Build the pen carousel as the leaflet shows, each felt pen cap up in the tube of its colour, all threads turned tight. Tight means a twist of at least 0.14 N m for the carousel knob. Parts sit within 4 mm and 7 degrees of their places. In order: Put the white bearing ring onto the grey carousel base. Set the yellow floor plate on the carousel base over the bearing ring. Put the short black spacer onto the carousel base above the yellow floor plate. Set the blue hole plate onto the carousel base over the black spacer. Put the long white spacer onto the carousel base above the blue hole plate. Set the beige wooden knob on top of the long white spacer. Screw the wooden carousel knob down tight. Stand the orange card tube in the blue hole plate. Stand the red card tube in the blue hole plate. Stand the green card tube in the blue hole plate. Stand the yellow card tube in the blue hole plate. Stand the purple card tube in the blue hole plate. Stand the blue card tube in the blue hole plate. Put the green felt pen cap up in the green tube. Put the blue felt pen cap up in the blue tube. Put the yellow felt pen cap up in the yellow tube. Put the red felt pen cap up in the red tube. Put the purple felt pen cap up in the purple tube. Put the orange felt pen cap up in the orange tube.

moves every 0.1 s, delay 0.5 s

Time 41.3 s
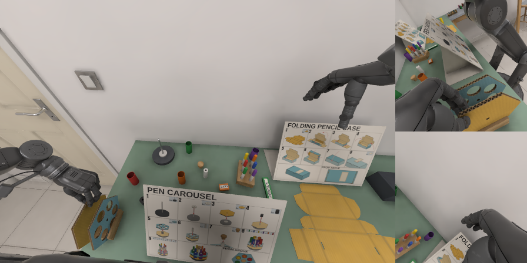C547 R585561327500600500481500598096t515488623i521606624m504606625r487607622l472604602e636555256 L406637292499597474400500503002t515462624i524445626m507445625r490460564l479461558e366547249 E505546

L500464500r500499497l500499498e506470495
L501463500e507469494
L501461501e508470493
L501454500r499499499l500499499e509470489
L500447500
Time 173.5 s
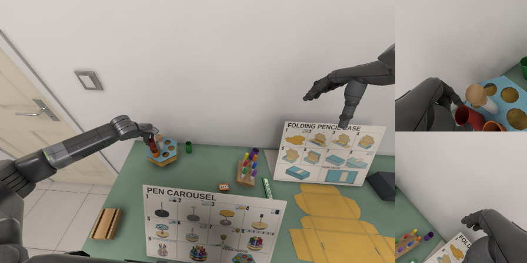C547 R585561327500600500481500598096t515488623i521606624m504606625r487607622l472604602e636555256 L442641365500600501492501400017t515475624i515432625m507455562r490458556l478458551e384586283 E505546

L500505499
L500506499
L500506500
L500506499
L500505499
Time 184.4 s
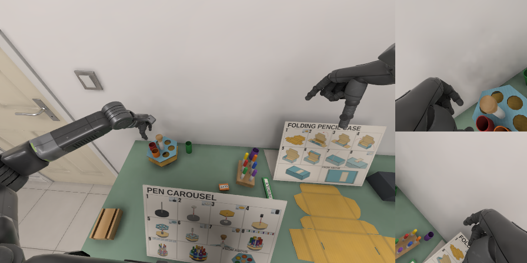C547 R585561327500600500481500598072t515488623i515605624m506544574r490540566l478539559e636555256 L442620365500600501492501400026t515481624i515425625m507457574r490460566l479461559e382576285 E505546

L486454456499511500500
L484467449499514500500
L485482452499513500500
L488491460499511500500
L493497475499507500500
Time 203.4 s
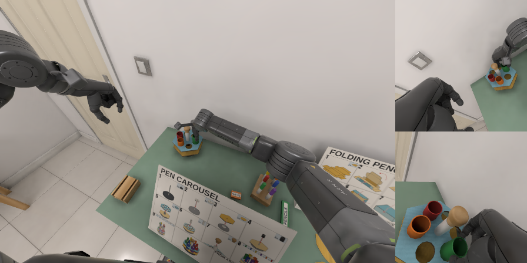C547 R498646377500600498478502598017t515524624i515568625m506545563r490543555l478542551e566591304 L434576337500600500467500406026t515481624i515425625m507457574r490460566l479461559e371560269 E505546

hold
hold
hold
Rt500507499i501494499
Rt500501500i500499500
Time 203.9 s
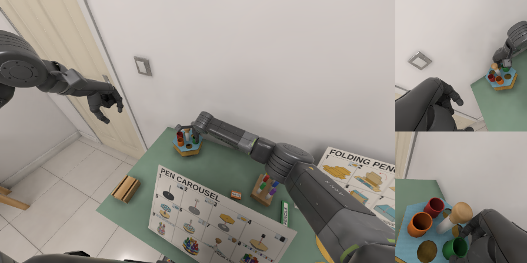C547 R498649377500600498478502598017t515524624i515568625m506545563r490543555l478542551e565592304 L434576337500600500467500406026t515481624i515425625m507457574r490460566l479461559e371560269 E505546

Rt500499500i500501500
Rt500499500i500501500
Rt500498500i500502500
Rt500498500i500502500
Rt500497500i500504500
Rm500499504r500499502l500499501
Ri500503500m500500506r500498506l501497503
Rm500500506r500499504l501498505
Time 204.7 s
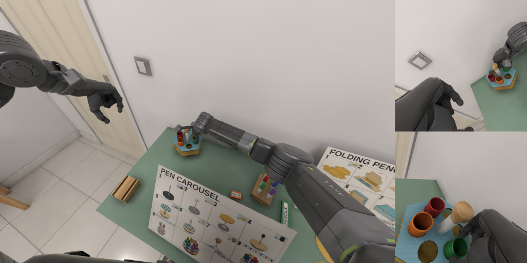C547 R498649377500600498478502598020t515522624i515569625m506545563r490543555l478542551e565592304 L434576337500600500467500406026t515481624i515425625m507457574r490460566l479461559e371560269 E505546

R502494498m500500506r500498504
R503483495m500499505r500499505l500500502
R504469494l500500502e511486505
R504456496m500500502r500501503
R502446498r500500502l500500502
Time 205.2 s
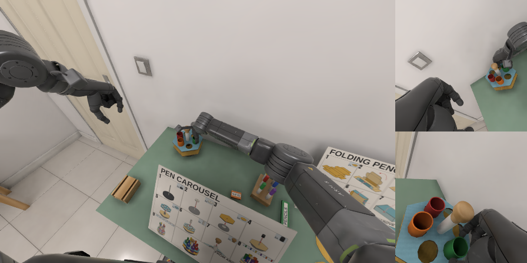C547 R498649377500600498478502598025t515519624i515574625m506544568r490541559l478540553e565592304 L434576337500600500467500406026t515481624i515425625m507457574r490460566l479461559e371560269 E505546

R501438499r500500501l500500502
R503435497499501500500
R508434493498503502500e509468508
R519440486496506505500
R534455475494511509500l501499501
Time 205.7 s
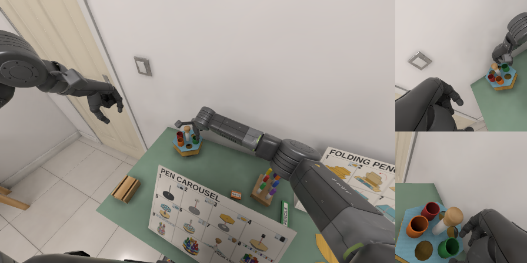C547 R499636376500600499479501598025t515519624i515575625m506543574r490540565l478540557e569586306 L434576337500600500467500406026t515481624i515425625m507457574r490460566l479461559e371560269 E505546

R546471466491515512500
R553484461490518514500
R556491459489519515500
R556495457489519515500e555512467
R556496457489519515500
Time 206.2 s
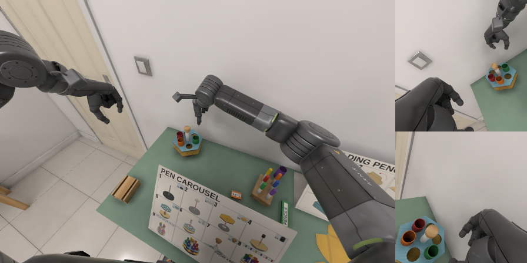C547 R503606372496600496484504599025t515519624i515575625m506544574r490540566l478540559e578574308 L434576337500600500467500406026t515481624i515425625m507457574r490460566l479461559e372560269 E505546

R555497457489519513500
R555499456489519512500
R555501456490519511500
R555503456491520510500
R554504456492519508500
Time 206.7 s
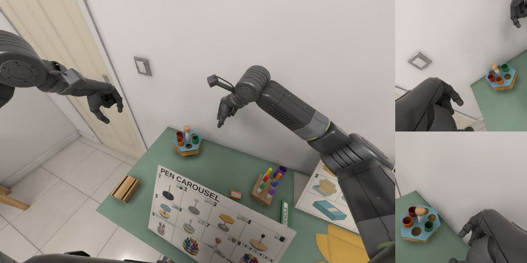C547 R527599353469594485511519598025t515519624i515575625m506544574r490540566l479539560e604579294 L434576337500600500467500406026t515481624i515425625m507457574r490460566l479461559e371560268 E505546

R555505455492519507500e541480429
R554507455492519506500
R553508455492519504500
R552509455492518503500
R552508456492518503500
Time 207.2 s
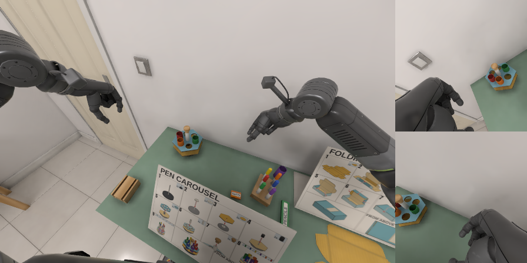C547 R553598333447584486536538585025t515519624i515575625m506544574r490540566l479539560e627580268 L434576337500600500467500406026t515481624i515425625m507457574r490460566l479461559e371560269 E505546

R551508457493518503500
R551507456493518502500e485426434
R550506455494518500500e477439442
R550506455494518499500
R550506455494517499500
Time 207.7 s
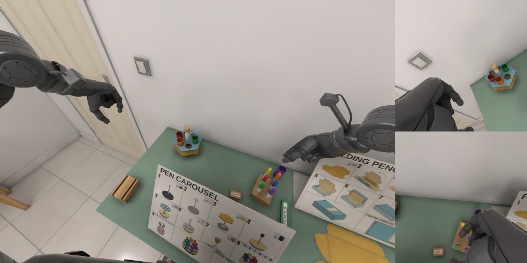C547 R578602312437577494557551564025t515519624i515575625m506544574r490540566l479539560e640558231 L434576338500600500467500406026t515481624i515425625m507457574r490460566l479461559e370560269 E505546

R549506455494516498500
R549505454494516497500
R548505453494516496500
R546504454495515495500
R546503454495515495500
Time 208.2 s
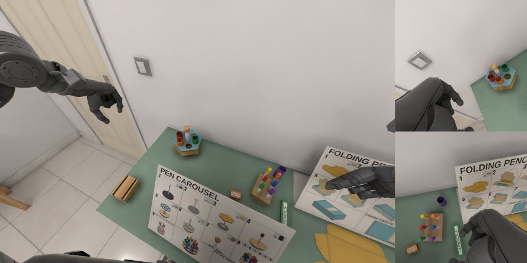C547 R603606291435576506572558538025t515519624i515575625m506544574r490540566l479539560e630529203 L434576338500600500467500406026t515481624i515425625m507457574r490460566l479461559e370560269 E505546

R545503454495515495500
R546504454495514495500e484494485
R546504454495514494500e487496488
R546504454495514493500e490497491
R545503454495514493500e492497494
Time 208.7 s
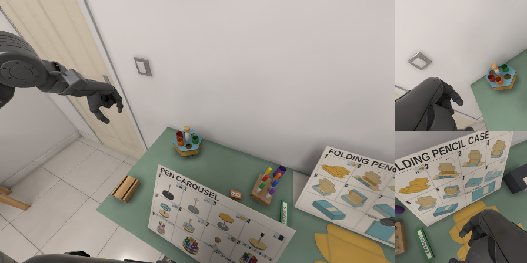C547 R628609269443580516582556513025t515519624i515575625m506544574r490540566l479539560e617518189 L434576338500600500467500406026t515481624i515425625m507457574r490460566l479461559e370560269 E505546

R546503454495514492500e494499495
R544502455495513492500
R544502454496513491500
R544502454496512490500
R544503453496512489500
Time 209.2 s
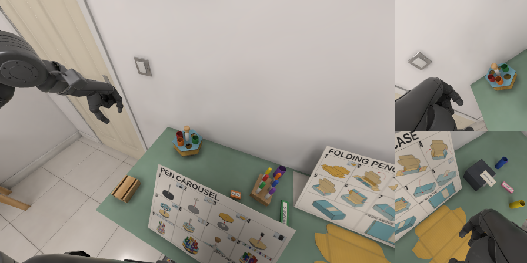C547 R651611246455587523587548488025t515519624i515575625m506544574r490540566l479539560e611516183 L434575338500600500467500406026t515481624i515425625m507457574r490460566l479461559e370560270 E505546

R543502453496511489500
R543502454496511488500
R544502453496511488500
R543502455497510488500
R543502454497511488500
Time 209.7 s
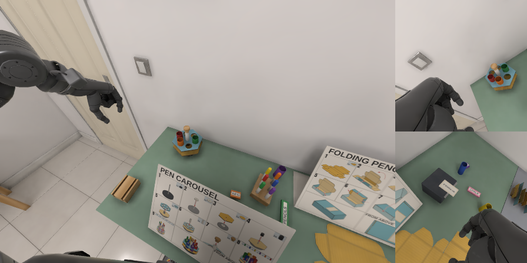C547 R674613223474593525588534466025t515519624i515575625m506544574r490540566l479539560e610517182 L434575338500600500467500406026t515481624i515425625m507457574r490460566l479461559e370560270 E505546

R542506455496510488500
R540516458496510488500
R533530466497508490500
R521547480498505494500
R510558492499503497500
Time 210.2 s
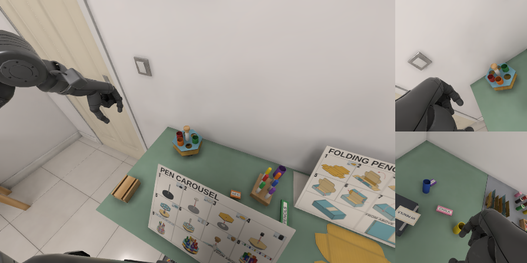C547 R697615199496597523584515449025t515519624i515575625m506544574r490540566l479539560e614523182 L434575338500600500467500406026t515481624i515425625m507457574r490460566l479461559e370560270 E505546

R502561500
R499553502
R499541503e509533506
R499527502e503526500
R499513501e500515498
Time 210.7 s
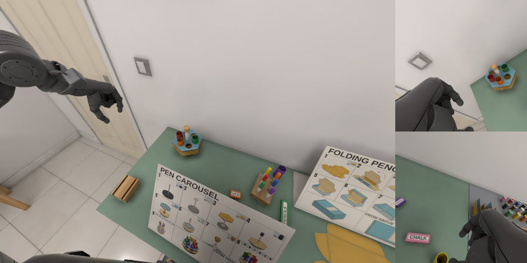C547 R713629182513598518578501438025t515519624i515575625m506544574r490540566l479539560e624539187 L434575338500600500467500406026t515481624i515425625m507457574r490460566l479461559e370560270 E505546

hold
R499498501
hold
R499499502t500498500i500502500
R498504503t500496500i500504500e498507496
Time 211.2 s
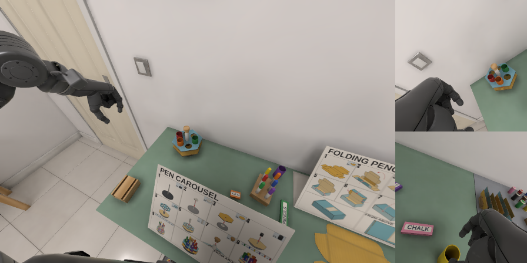C547 R714651182514597518578500437025t515519624i515575625m506544574r490540566l479539560e628553189 L434576338500600500467500406026t515481624i515425625m507457574r490460566l479461559e370560270 E505546

R497510504i500503500e497513494
R497515504e496518492
R498515502499499499500e495520493 Le500501500
R499511501e497517495
Re499508498
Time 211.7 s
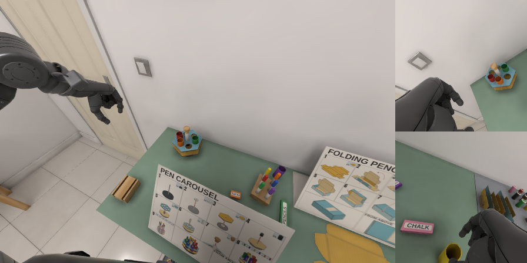C547 R714652182514597518578500437027t515518624i515576625m506544574r490540566l479539560e628554189 L434576338500600500467500406026t515481624i515425625m507457574r490460566l479461559e370560270 E505546

R499499502500500500500
hold
hold
hold
hold
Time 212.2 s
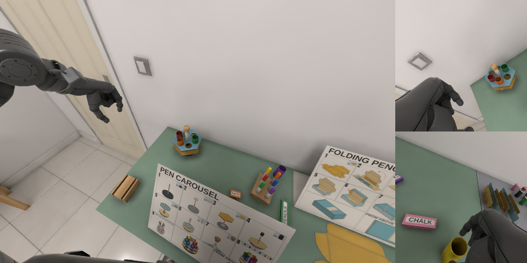C547 R713658183514597517578499437030t515516624i515578625m506544574r490540566l479539560e626561187 L434575338500600500466500406026t515481624i515425625m507457574r490460566l479461559e370560270 E505546

R498498501
R498498502
hold
hold
hold
Rt500507500i500495500
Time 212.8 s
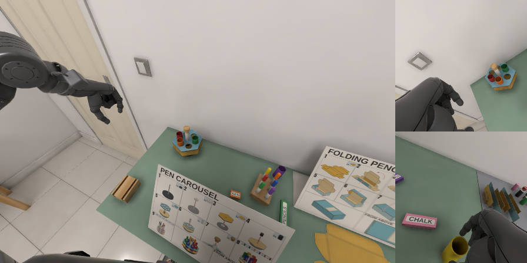C547 R713658183514597517578500437030t515516624i515578625m506544574r490540566l479539560e626561187 L434576338500600500467500406026t515481624i515425625m507457574r490460566l479461559e370560270 E505546

Rt500512500i500489500
Rt500512500i500488500
Rt500510500i500489500
Rt501502499i501497499l500500499
Rt501506498i501493498m500500497r500501498l500500498
Rt501510497i502490497r500500497l501500497
Rm500500497r500500497
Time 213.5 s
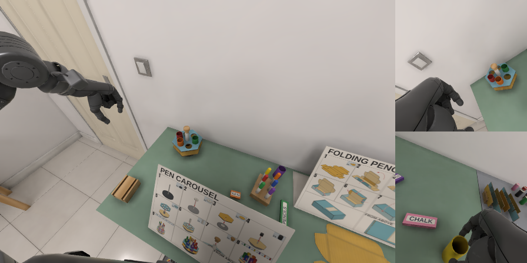C547 R713658183514597517578500437019t515524624i515571625m506544574r490540566l479539560e626561187 L434576338500600500467500406026t515481624i515425625m507457574r490460566l479461559e370560270 E505546

Rt501512497i501489497m500500497r500500497l501500497
Rm500500497r500500497
R498492501m500500497r500500497l500500498
R498481502t501511498m500500497r500500497l500500498e493490489
R498466502e490481485
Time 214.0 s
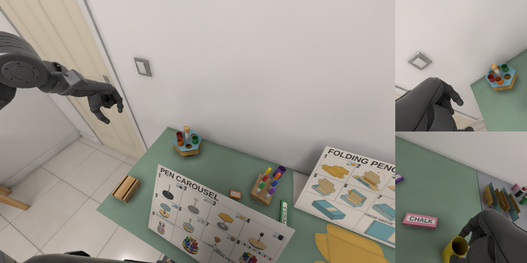C547 R713658184514597517578500437016t515525624i515569625m507544571r490540564l479539557e626561187 L434576338500600500467500406026t515481624i515425625m507457574r490460566l479461559e370560270 E505546

R499454501m500500497r499501498l500501498e488472485
R497444503
R494440508500498500500e487456491
R488443520500496500500m500501498r500501498l500501499e484454493
R479453534500493501500e483459494
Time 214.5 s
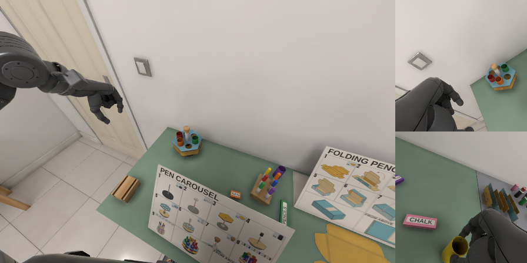C547 R712654184514597517578500437016t515525624i515569625m507544567r491540559l479539554e624557183 L434575338500600500467500406026t515481624i515425625m507457574r490460566l479461559e370560270 E505546

R471467547501490501500e483468494
R466479553501488501500i502489498r500502499l500501499
R464487556501487501500
R464490557501487501500
R464490556501488501500
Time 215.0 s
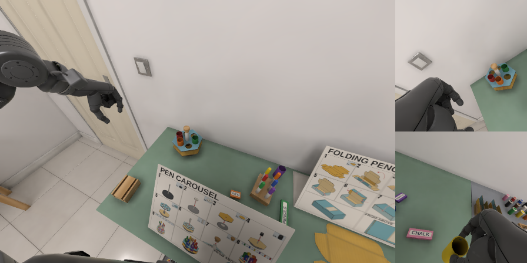C547 R710627188514598517580499440016t515525624i515569625m507544563r490541557l479541552e617536179 L434575338500600500467500406026t515481624i515425625m507457574r490460566l479461559e370561270 E505546

R463491556501488501500
R462491556501488501500
R462491555501487501500
R461492555500487501500
R460493554500487501500
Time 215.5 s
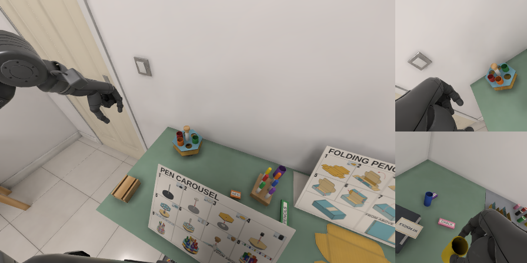C547 R693618214509598520590501457017t515525624i515569625m507545563r490543556l478542551e612527177 L434575338500600500467500406026t515481624i515425625m507457574r490460566l479461559e370560270 E505546

R459494553500488501500
R458495551501489501500
R456496551501488501500
R455497550500488501500
R455498549500488501500
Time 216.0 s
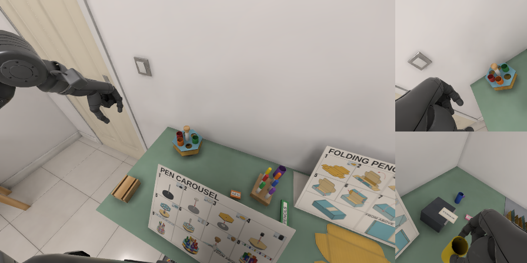C547 R674614240504598522597502477016t515525624i515569625m507545563r490543556l478542551e613525179 L434575338500600500467500406026t515481624i515425625m507457574r490460566l479461559e370560270 E505546

R454498549500488501500e525519525
R454498549500488500500
R454498549500488500500
R453499548500488500500
R452500547500488501500
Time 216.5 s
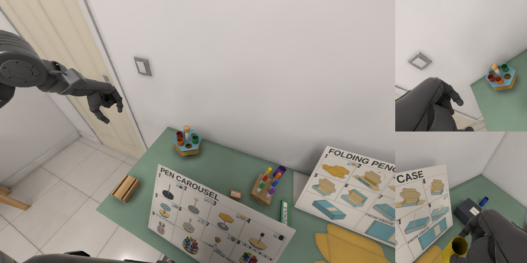C547 R652612265498598522600503497016t515525624i515569625m507545563r490543556l478542551e621529187 L434575338500600500467500406026t515481624i515425625m507457574r490460566l479461559e371560270 E505546

R451500546500489501500
R449500545500488501500
R449500543500488500500
R448500542501488500500
R446501541501488500500
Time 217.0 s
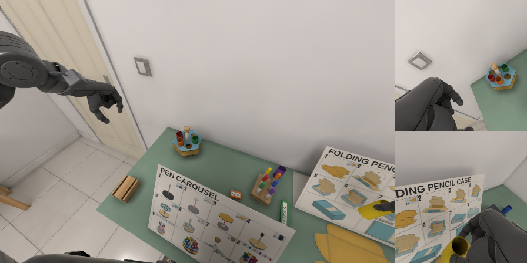C547 R629612287494598521599503517016t515525624i515569625m507545563r490543556l478542551e634541205 L434576338500600500467500406026t515481624i515425625m507457574r490460566l479461559e370560269 E505546

R446501540500488500500e491538571
R444502539500488500500
R445501539501488500500
R444502538501488500500
R445502537500488500500
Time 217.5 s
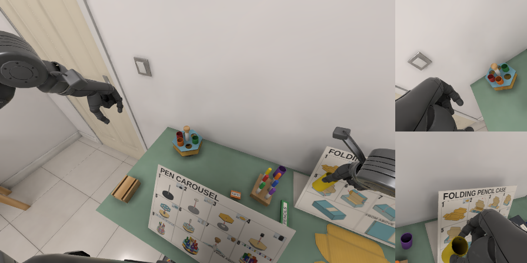C547 R603612308489597519593503536016t515525624i515569625m507545563r490543556l478542551e639562237 L434576338500600500467500406026t515481624i515425625m507457574r490460566l479461559e370560269 E505546

R444503535500488500500
R443504534501488500500e462512550
R443504533501488500500e460508546
R442505532501487500500e459507541
R443507530501487500500e458507536
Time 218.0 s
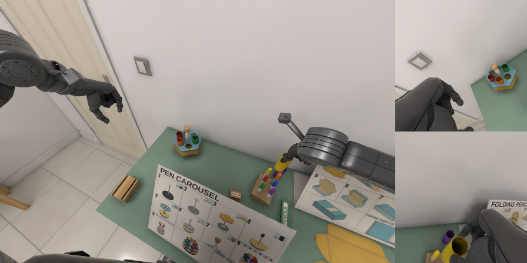C547 R576613327486597517584503554016t515525624i515569625m507545563r490543556l478542551e628576269 L434575337500600500467500406026t515481624i515425625m507457574r490460566l479461559e371560269 E505546

R442508529501487500500e456506533
R442508527501488500500e455504530
R442509526501488500500e455504526
R441510526502487500500e455503522
R441511526502487501500e454502519
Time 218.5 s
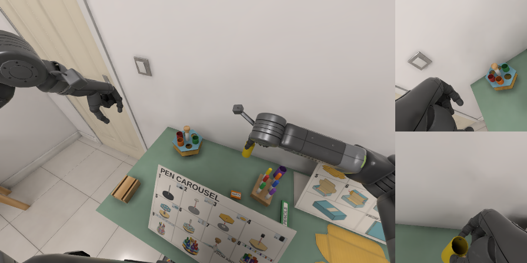C547 R547615343483598514571502570016t515525624i515569625m507545563r490543556l478542551e608581291 L434576337500600500467500406026t515481624i515425625m507457574r490460566l479461559e371560269 E505546

R441510525501487501500e453500517
R442511525501487500500e451500514
R445515523501488500500e452502510
R451522521501489501500e455504506
R465528515501492501500
